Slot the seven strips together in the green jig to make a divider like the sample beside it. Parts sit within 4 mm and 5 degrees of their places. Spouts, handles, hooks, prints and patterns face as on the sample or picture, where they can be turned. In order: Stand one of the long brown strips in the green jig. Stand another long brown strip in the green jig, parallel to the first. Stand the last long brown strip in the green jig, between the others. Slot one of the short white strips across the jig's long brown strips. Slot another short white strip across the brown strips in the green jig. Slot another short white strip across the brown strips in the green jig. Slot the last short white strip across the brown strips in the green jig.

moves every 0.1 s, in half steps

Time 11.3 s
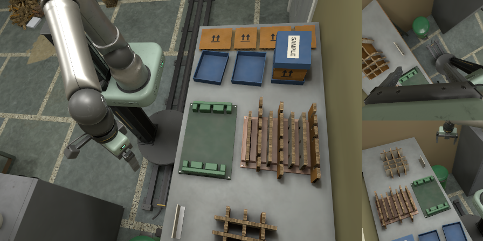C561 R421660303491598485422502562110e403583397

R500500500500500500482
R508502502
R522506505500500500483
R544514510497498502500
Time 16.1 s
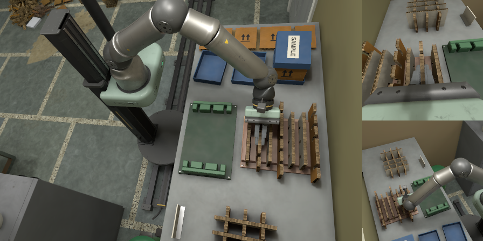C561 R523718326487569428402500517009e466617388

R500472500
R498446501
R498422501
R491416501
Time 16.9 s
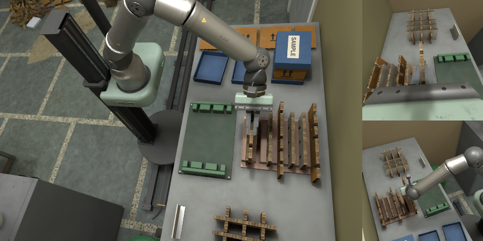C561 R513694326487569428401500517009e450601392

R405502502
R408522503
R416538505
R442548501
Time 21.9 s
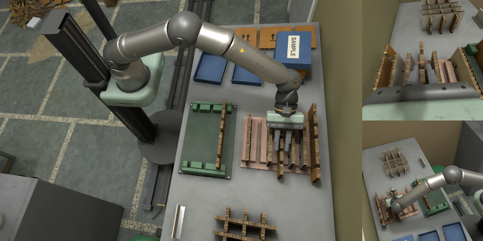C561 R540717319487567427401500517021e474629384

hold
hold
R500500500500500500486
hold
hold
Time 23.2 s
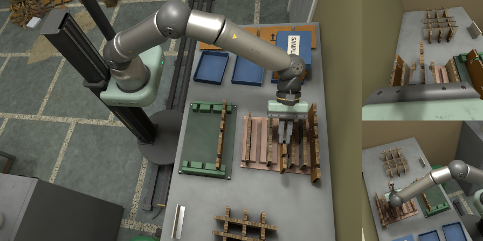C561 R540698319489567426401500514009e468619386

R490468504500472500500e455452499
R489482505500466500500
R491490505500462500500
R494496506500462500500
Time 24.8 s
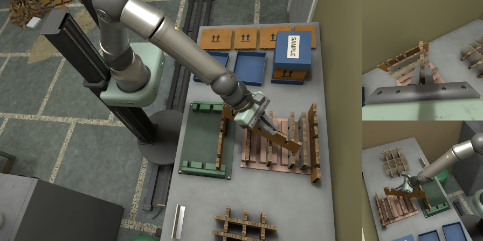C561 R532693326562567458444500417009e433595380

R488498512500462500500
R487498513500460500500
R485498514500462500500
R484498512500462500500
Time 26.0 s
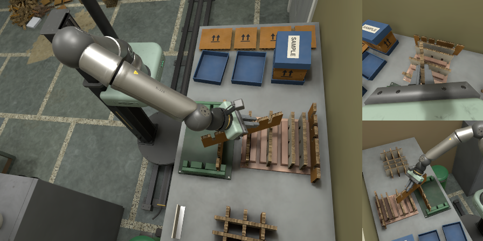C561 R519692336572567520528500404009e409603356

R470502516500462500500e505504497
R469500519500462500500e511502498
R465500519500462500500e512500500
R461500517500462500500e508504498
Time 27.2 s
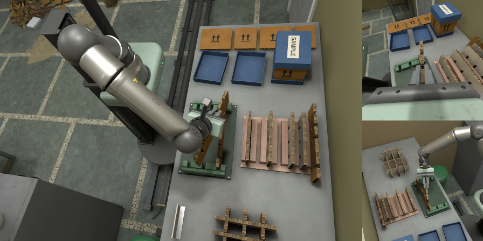C561 R488693350530567568592499460009e413602358

R411500534500464500500
R411508531500470500500
R423520528501480502500
R446538519501488502500
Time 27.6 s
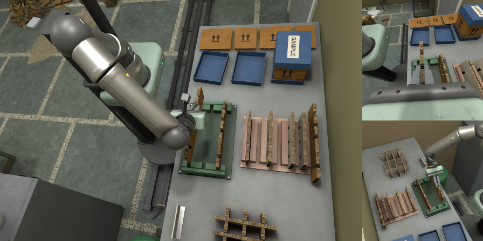C561 R469695356515567573598500481009e409599362

R473556510
R492556502
R497538499
R500520500
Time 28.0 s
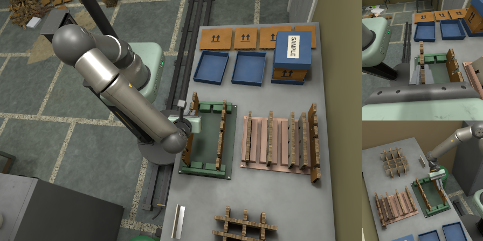C561 R465705358513566574599500483009e410602357

R502510499
hold
hold
hold
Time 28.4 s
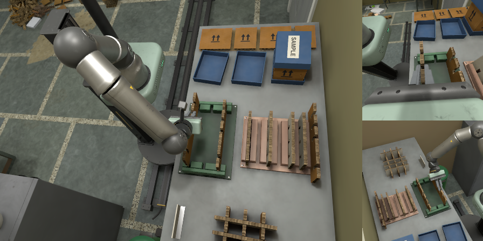C561 R465706357513567574599500483009e410603356

R500508500
R500516500
R500520500
R500524500
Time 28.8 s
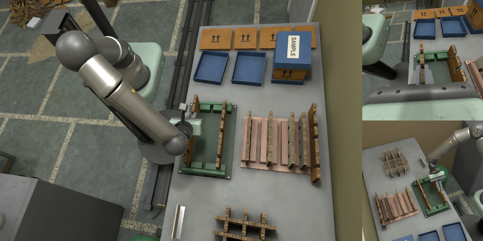C561 R465710357513567574599500483009e411604354

R500530500
R500534500
R500528500499502498500
R500520500
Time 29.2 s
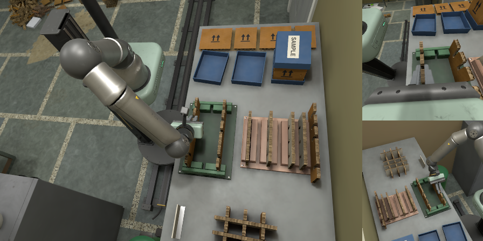C561 R465717358513567573598499483009e412608351

R500510500
hold
hold
R502500499500500500516
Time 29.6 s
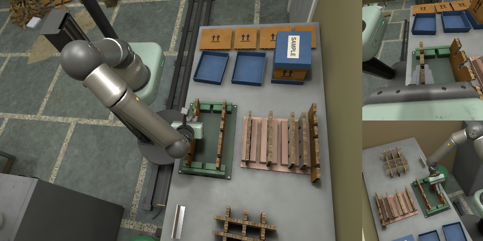C561 R465717358513567573599499483012e412608350

hold
hold
hold
R498498501
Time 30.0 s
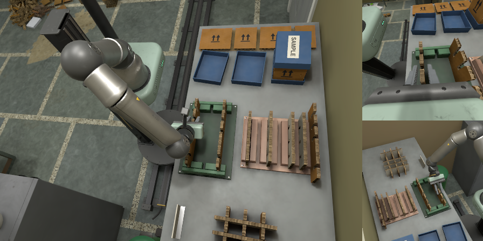C561 R466717357513567573598499483025e412609350

R500486500e491494505
R502470499e490486513
R513456494e498482520
R531450490500502500500e506484517
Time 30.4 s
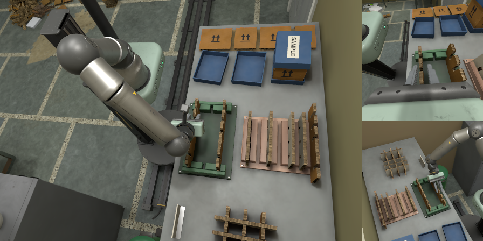C561 R468710357514567573598499482025e411606353

R561458481501506502500e529496513
R589470473501512502500e550510505
R605480468500516500500e558516499
R604486467500520500500e557520498
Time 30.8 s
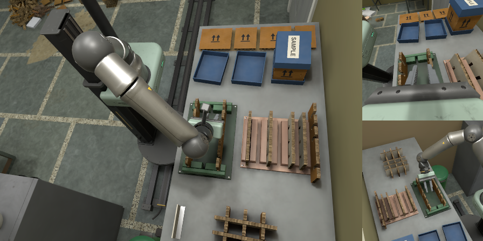C561 R487703351520567571596500473025e420607354

R606492466500528500500
R608496466502532499500
R599496467502536499500
R592498469500538500500
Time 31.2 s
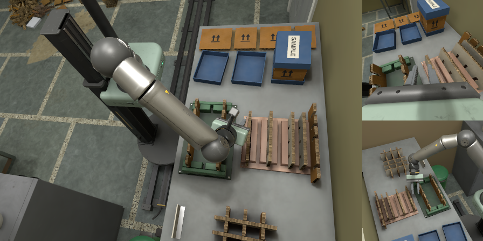C561 R510702343537566565587501450025e429612353

R579500472500540500500
R570502473499540498500
R561502474499538498500
R556500477500538500500
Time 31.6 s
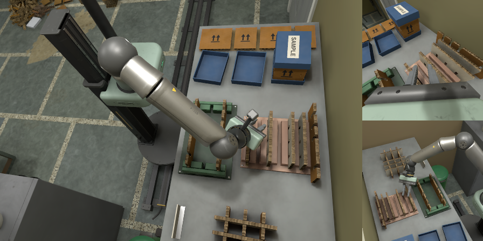C561 R526702338554566552569501428025e434614354

R550500479500540500500
R547502481500538500500
R542502481500538500500
R541500482500538500500e501492509
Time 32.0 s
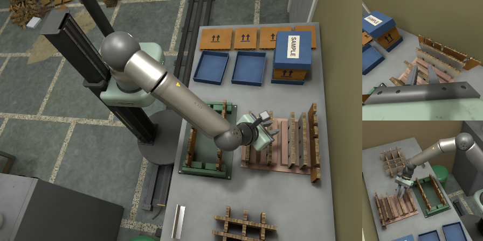C561 R536702334566566534545501411025e436612356

R536498482500538500500
R532500480500538500500
R532500483499538498500
R530500484499538498500
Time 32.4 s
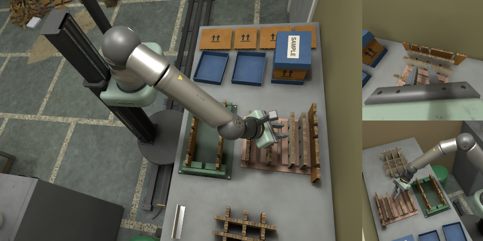C561 R543702330574566514517501402025e437611359

R528500485502538499500
R527500486502536499500
R524498485500536500500
R522500486500538500500
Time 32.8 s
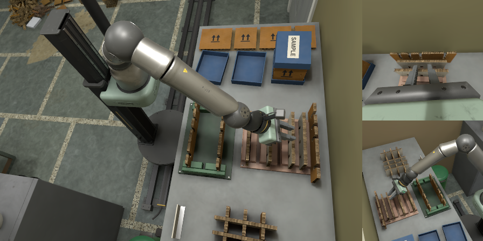C561 R549702326575566493489502401025e439610362

R522500486500538500500
R519500486500538500500
R520498487499538498500
R516498483499538498500
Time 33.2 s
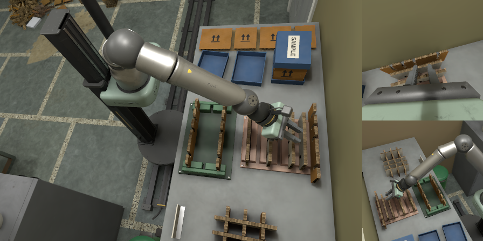C561 R553702323570565472460503408025e439613358

R517498485500538500500e523512502
R517500490500536500500e535506518
R516500488499536498500
R512502485500538500500
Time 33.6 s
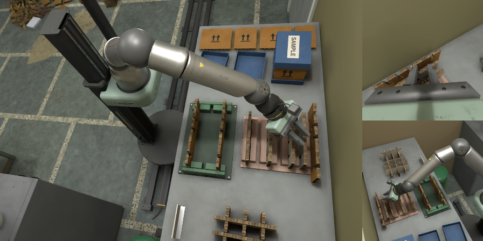C561 R557702320560565453436503423025e445615360

R513500490500538500500
R511500491499538498500
R510500489499538498500
R509502492500536500500
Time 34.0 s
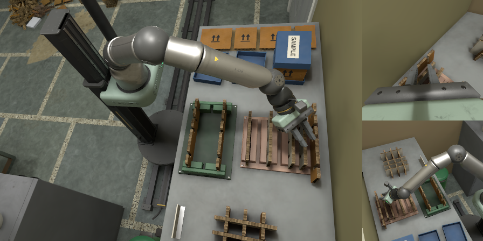C561 R559702318544565438417504445025e454619364

R509502492500536500500e538532512
R508502490500538500500e540536511
R507502493500538500500e543538516
R507502493499538498500
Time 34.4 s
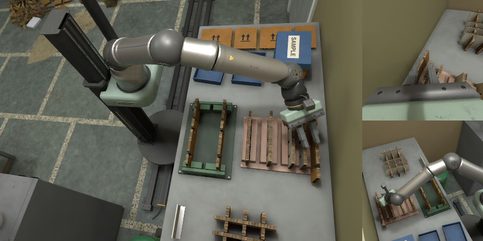C561 R561703317525565428404504471025e463627367

R509502492497538499500
R509504492498536501500
R510506494500536500500
R514508492499536498500
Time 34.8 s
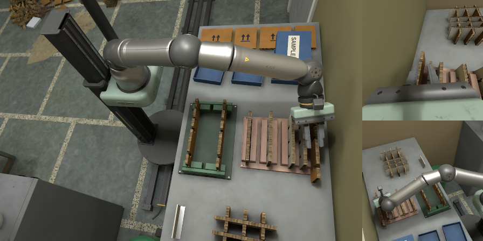C561 R563704315503565424400504499025e474639372

R517516494499532498500
R517522494497528499500
R512534493498520501500
R508548498
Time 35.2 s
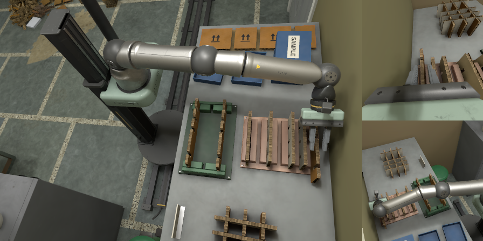C561 R566711314489564424402504517025e485662381

R502542496
R501526497
R500516500
R500508500
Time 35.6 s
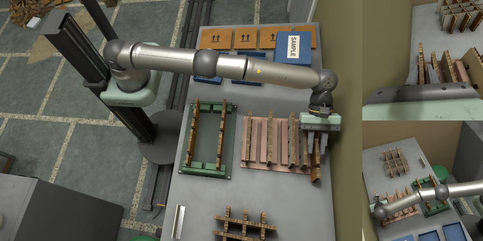C561 R566716314490564424402504517025e486667381

hold
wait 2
R500500500
R500502500500500500482
hold
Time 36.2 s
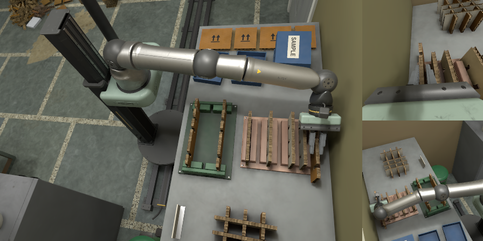C561 R566717314490564424402504517009e486667381

hold
hold
R500498500
R500486500
R500468500
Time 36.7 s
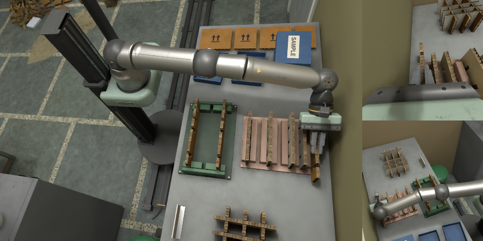C561 R566714314490564424402504517009e486666381

R498442501
R498424501
R497420499
R494432501
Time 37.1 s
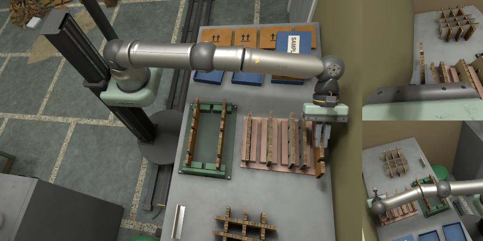C561 R566699314490564424402504517009e485659382

R480448503
R464462506e462414465
R442480510501500502500
R426494513
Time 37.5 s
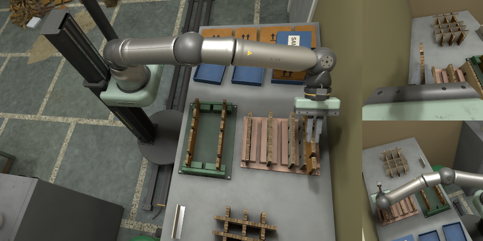C561 R556692315489564424402504517009e476641376

R413498516
R406500518501500502500
R398502518502502503500e430420489
R397502519502502503500e432428493
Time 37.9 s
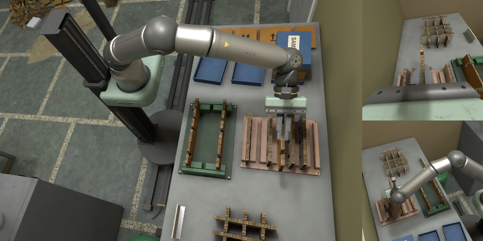C561 R535691319489564424402503517009e461620372

R397504519e433434501
R398502521501500502500e435438509
R399502520e437444515
R398502518502500503500e439448519
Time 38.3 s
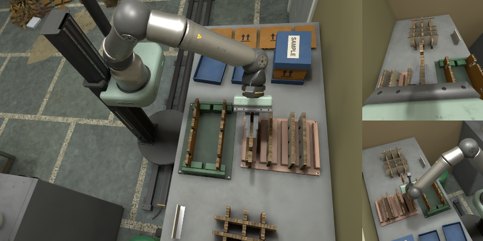C561 R512692323489564424401502517009e445605374

R398502518e439450523
R398500518501502502500e442454528
R399500520501502502500e443458533
R401502519
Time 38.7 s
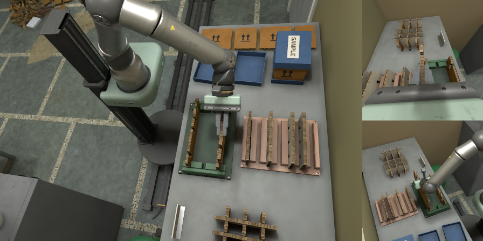C561 R489692327488564424401501517009e432595380

R409510516501500502500
R426524513
R451540509
R479554504501502502500
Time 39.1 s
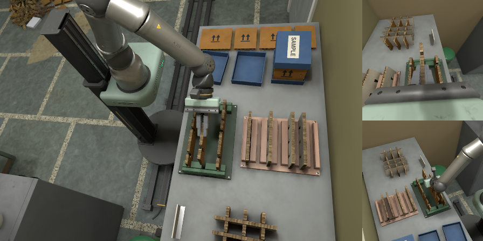C561 R475698330487564424401501517009e425590385

R496552500
R500536500
R500518500
R503508501
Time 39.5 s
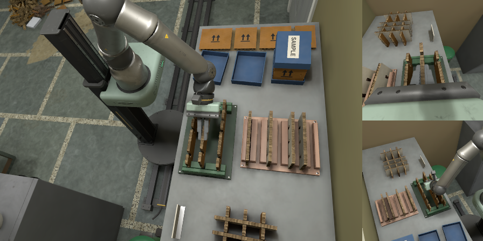C561 R475705330486564424402500518009e430594380

R500504500
R500502500
hold
hold
hold
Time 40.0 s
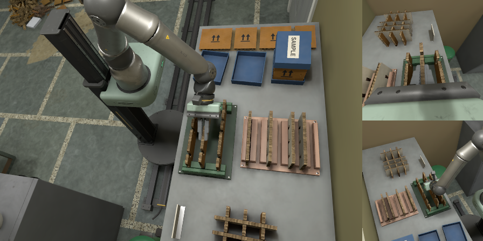C561 R475706330486564424402500518009e431594379

R498508501
R499516503e505510485
R501520502e509512480
R500522500
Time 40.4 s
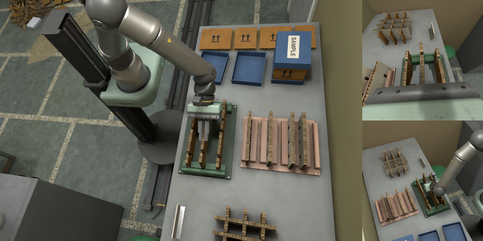C561 R475709330486564424402500518009e432596377

R499530498
R499534498
R500530500
R500520500
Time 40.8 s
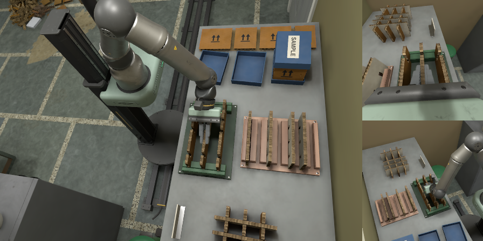C561 R475715330487564424402500518009e436600373

R500510500
hold
hold
R500500500500498500512
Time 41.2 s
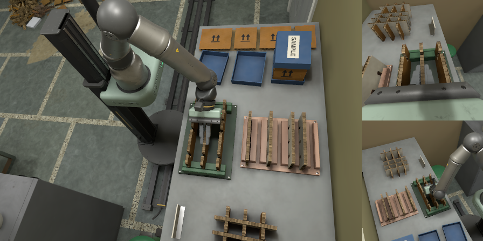C561 R475717330487564424402500517009e437601372

hold
R498500501500500500500
R500500500
R500498500
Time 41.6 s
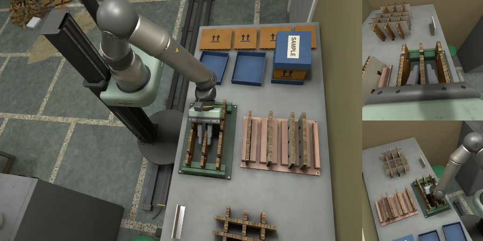C561 R475717330487564424401500517021e437601373

R500488500
R502474499
R509458499
R522448498502500499500
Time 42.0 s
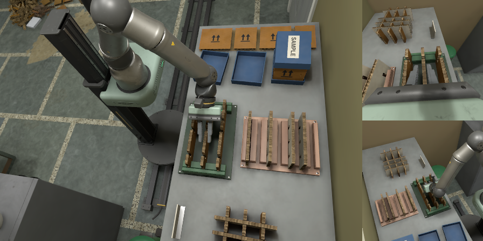C561 R476710330487564424401500517021e434598376

R548454494504500500500
R575468489504500500500e514512492
R593486487504500500500e532528476
R596496488504500500500e544536473
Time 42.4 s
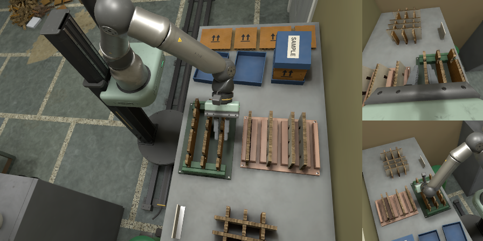C561 R493704327487567427402500517021e436599375

R596504488504500500500e550542474
R591514488503500498500e553548475
R574528490503500498500
R551540492502498499500
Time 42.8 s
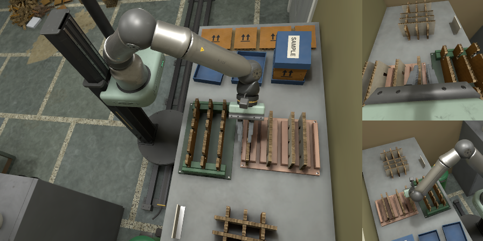C561 R511708325487569429402500518021e447609370

R526548496
R507548500
R500536500
R500524500
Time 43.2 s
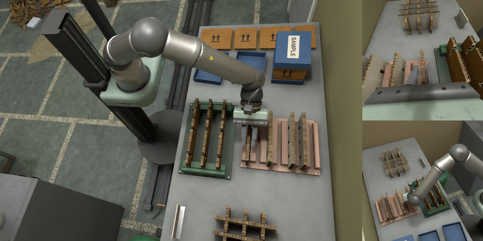C561 R513717325488569429401500517021e453616368

R500514500
hold
hold
hold
R501498502500500500486
